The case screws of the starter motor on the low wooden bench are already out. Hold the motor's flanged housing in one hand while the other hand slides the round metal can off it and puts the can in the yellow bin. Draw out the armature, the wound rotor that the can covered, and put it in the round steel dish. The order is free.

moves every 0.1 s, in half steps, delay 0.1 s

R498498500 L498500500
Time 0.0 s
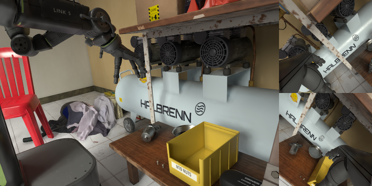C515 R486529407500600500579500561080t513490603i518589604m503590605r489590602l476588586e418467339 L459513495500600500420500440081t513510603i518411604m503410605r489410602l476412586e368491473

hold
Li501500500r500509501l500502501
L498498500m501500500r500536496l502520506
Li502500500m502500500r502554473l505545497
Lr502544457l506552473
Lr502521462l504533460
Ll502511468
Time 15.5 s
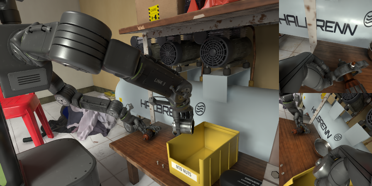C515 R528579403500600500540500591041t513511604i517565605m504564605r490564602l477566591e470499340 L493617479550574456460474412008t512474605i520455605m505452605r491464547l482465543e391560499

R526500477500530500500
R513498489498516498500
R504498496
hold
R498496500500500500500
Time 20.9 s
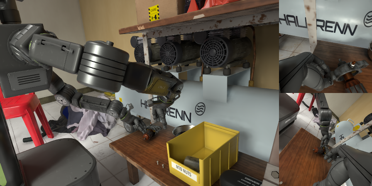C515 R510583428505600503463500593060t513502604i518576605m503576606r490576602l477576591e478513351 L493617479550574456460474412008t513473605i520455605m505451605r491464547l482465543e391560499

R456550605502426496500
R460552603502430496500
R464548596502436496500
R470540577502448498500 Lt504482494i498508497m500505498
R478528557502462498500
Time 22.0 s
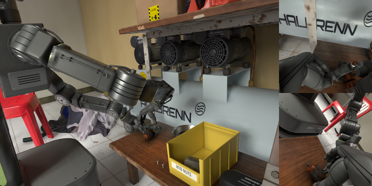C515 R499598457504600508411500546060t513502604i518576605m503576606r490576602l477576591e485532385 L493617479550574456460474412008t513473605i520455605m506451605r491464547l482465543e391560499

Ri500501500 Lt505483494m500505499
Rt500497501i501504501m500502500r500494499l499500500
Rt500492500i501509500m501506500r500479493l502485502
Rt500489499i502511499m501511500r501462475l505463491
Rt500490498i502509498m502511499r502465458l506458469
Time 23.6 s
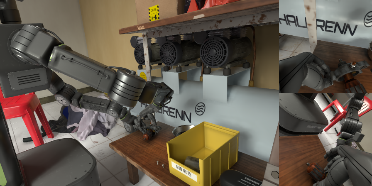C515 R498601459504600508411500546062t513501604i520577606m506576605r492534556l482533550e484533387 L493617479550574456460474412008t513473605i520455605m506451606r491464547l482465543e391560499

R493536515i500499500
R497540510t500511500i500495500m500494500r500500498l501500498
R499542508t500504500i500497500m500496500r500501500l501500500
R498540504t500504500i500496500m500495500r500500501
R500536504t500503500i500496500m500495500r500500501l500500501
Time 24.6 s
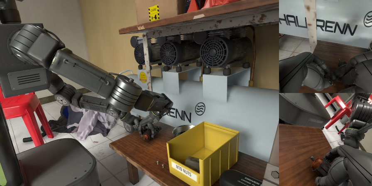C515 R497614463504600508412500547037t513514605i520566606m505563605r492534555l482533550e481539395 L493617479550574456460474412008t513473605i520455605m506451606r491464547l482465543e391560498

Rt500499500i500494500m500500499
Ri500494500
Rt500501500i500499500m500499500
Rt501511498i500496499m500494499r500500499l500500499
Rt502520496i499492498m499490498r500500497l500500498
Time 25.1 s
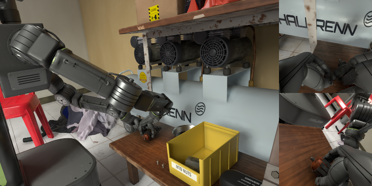C515 R497614463504600509412500547035t513514605i520560606m505562605r492534555l482533550e481539395 L493617479550574456460474412008t513473605i520455605m506451606r491464547l482465543e391560498

Rt502524494i499489497m499489496l501500498
Rl501501498
R495500492t501523494i499488497m500488496r500500498l501501498 L498498500502500500500
R490500483r500500498 L498498500504500498500
R483498470r500500498l500500498e504492463 L498498498510500495500
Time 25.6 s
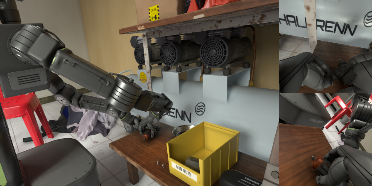C515 R497614463504600508412500547030t513517604i520559605m505560605r492534552l482534547e481539395 L493617479550575456460475412008t514474605i520455605m506451606r491464547l482465543e391560498

R475494456 L498498498515500490500
R468492443r500500498l500500498 L498498498521500490500
R465492435 L498498496523500488500t504485495i497508497e501500494
R475480436500512500500 L498498496523500488500t502484495i497511496e508494499
R494460444500528500500r500501498l500501498 L498498496523500488500t502483494i497512495m499505497e513492505
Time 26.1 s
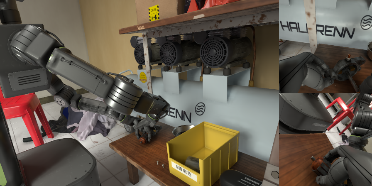C515 R492614453505600508412500547030t513517604i520559605m505560605r492533549l482534545e481537383 L493617479554576465459488410007t516472604i520453606m506452606r491464547l482465543e390561497

R516442456498542502500 L498498496519500490500t501483494
R529430467498552502500 L498498498515500492500t501484494e512494503
R542434478498556502500 L500498498510500495500m500504498
R555444488500560500500r500501499 Lt502482493m500505498
R571462503500562500500 Lt502481493i498513495m500506498
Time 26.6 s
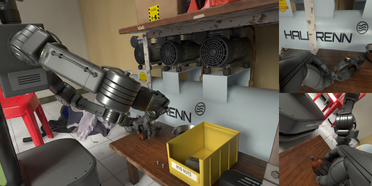C515 R495603444506600505429500571030t513517604i520559605m506560605r492534548l482535543e481529367 L493617479560576475459503409007t515472604i520453606m505452605r491464547l482465543e392560498

R586478517500564502500 Lt501480492i498513494
R595490528500566502500
R600498534500568500500 Lt501482493
R604498536500568500500 Lt501483494i496512495m500506497
R604500538500568500500e517506551 Lt501484494i496511495m500505497
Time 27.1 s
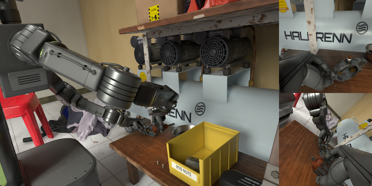C515 R513598447506600502470500596030t513517604i520559605m506560605r492535547l482535543e482528368 L493617479560576476459504409007t514472604i522454605m505451606r491464547l482465543e392560498

R602500536500568500500 Lt501484495
R598500536500566498500 Lt501485495i497510496m499504498
R585498529500556498500 Lt502484494i497511495m499505498
R567498523500544498500 Lt502482493
R544498516500528498500 Lt502481493i498512495m500506498
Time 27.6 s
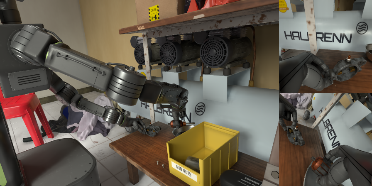C515 R535599454505600499519500598030t512517604i520559605m506560605r492535547l482535543e485529379 L493617479560576476459503409007t514472604i520453605m505451605r491464547l482465543e392560498

Lt502479492i498514494m500508497
Lt502478491i497515493m500509496
hold
Lt502480492i496513494m499508496
R498496500500500498500 Lt502482493m499507497
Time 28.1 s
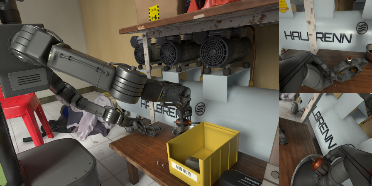C515 R540599456505600498531500595030t512517604i520559605m506560605r492535547l482535543e486529383 L493617479560576476459503409007t514472604i520453605m506452606r491464547l482465543e392560498

Lt502482494i497512495m499506497
Lt502483494
Lt502484495i496510496m499505498
R500502500 Lt502485495
R500516500 Lm499504498
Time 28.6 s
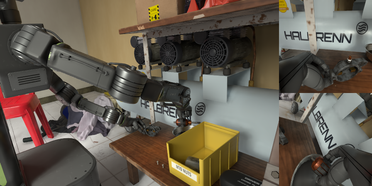C515 R540599456506600498531500595030t512517604i520559605m506560605r492535547l482535543e486529383 L493617479560576476459503409007t514472605i521454605m506452605r491464547l482465543e392560498

R500534500 Li497510496
R500548500 Lt501486495
R498556500 Lt501485495m500505498
R498552500 Lt501483494i497512495m500506498
R498542500t502516496i499492498m500492497r500501500 Lt501487496i498509496m500504498
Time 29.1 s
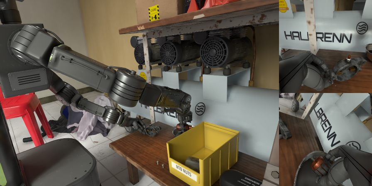C515 R541607456506600498531500595030t512517604i520559605m506560605r492535547l482535543e484533387 L493617479560576476459503409007t514472604i520453605m505451605r491464547l482465543e392560498

R498526500t500505499i500498499m500497499r500501500 Lt500496499i499503499m500501499
Rt500499500i500501500m500501500r500499500 L498498500t500501500i500499500m500499500
Rt500499500i500501500m500501500r500499500 Lt500501500i500498500m500498500
Rt500499500i500502500m500502500 Lt500502500i500498500m500498500
Rt500498500i500502500m500502500 Lt500502500i500498500m500497500
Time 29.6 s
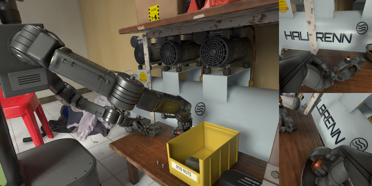C515 R541613456506600498531500595034t513514605i520560605m506561605r492535547l482535543e483537390 L493617479560576476459503409011t514474605i521451606m505450606r491464547l482465543e392560498

Rt500495500i500508500m500506500r500500501l500500501 Lt500506500i500492500m500493500r500500501l500500501
Rt500491500i500511500m500510500r499501504l500499503 Li500492500r500500503l500502502
Rr500500504 Lt499503500r500501503l501502505
Rt500496500r500499503l501499504 Lr500502505l500501503
Rr500498503l500500503 Lr500500503l500500502
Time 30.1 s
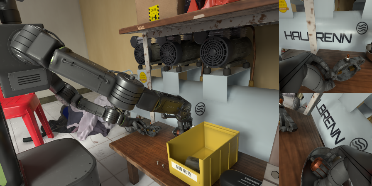C515 R541613456506600498531500595051t513507605i520571605m506571605r492535550l482534545e483536390 L493617479560576476459503409024t513479605i520443606m505443606r491465549l482466545e392560498

Rr500498503 Lr500499503l500500501
Rl500500501 Lr500500502l501500501
Rr500500502l500500501 Lr500500502l501500501
Rr500501502l501499502 Ll500500501
Lr500500501l500500501
Ll500500501
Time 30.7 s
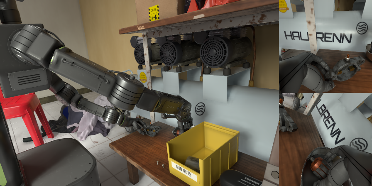C515 R541613456506600498531500595054t512506605i520572605m506572605r492534555l482533550e483536390 L493617479560576476459503409024t513479605i520442606m505443606r491465554l482467549e392560498

Lr500501501
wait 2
R498480500 L492488503
R498460500 L483476508
R498430500e519460466 L467460511
R496408498 L455446515e461502552
R487392491 L443434514498500500500e452500559
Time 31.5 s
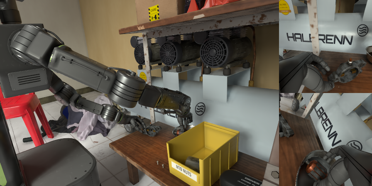C515 R541605456506600498531500595054t513506605i520573605m506572605r492534555l482533550e484533387 L489612480560576476459503409024t513479605i520442606m505443606r491466555l482467549e389560501

R476388482 L435424513496500500500e448500562
R461394470 L433424511496500502500e447498556
R452402465 L437430511496500502500e455496547
R454424465 L451442509
R463444474 L465458508
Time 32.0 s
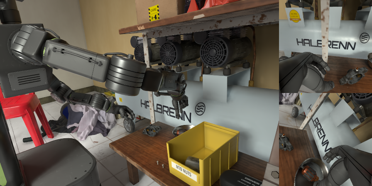C515 R534583451507600498531500595054t513506605i520573605m506572605r492534555l482533550e486521371 L476597483559577474459501409024t513479605i520442606m505443606r491466555l482467549e378560513

R478468484 L480476504
R489484493 L490488501
hold
hold
hold
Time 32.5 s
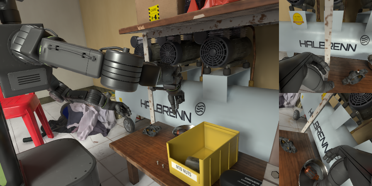C515 R531578448506600498531500595054t513506605i520573605m506572605r492534555l482533550e485517365 L472593483559577474459500409024t513479605i520442606m505443606r491466555l482467549e375560516

hold
hold
hold
hold
hold
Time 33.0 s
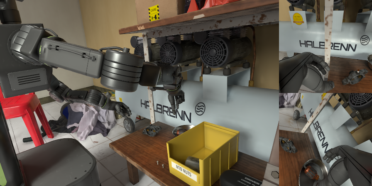C515 R531578448506600498531500595054t513506605i520573605m506572605r492534555l482533550e485517365 L472593483559577474459500409024t513479605i520442606m505443606r491466555l482467549e375560516

hold
hold
hold
hold
hold
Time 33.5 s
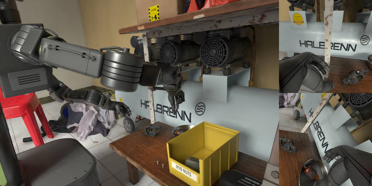C515 R531578448506600498531500595054t513506605i520573605m506572605r492534555l482533550e485517365 L472593483559577474459500409024t513479605i520442606m505443606r491466555l482467549e375560516

done
